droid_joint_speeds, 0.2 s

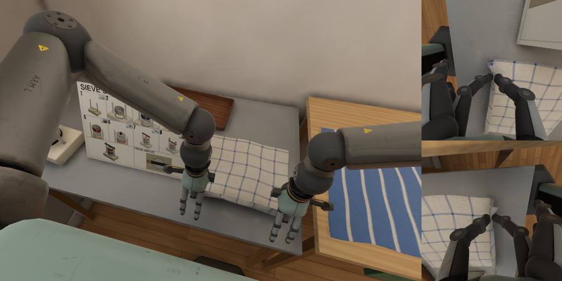R joints 98 32 -124 127 -62 -11 0, 372 -148 65, 0 1 -100, -100 0 0, 0, tips 0 -10 145, 23 79 145, 0 7 147, -23 86 141. L joints 98 24 -123 124 -64 -9 5, 376 127 64, 0 5 -100, 100 0 0, 0, tips 0 12 145, 23 -79 145, 0 -5 148, -23 -83 143. Torso joints 749. Base. Camera 127 18 687, 59 14 -80, 24 -97 0

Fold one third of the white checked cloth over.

[0.19, -0.01, 0.02, -0.50, 0.04, 0.43, -0.42, 1.00, 0.000, 0.000, 0.000, 0.000, 0.000, 0.000, 0.000, 0.000, 0.000, 0.000, -0.019, 0.009, 0.13, -0.56, 0.04, -0.77, -0.44, 0.59, -0.12, 1.00, 0.000, 0.000, 0.000, 0.000, 0.008, 0.000, 0.000, 0.000, 0.000, 0.000, 0.000, 0.000, 0.005, 0.000, 0.000, 0.00]
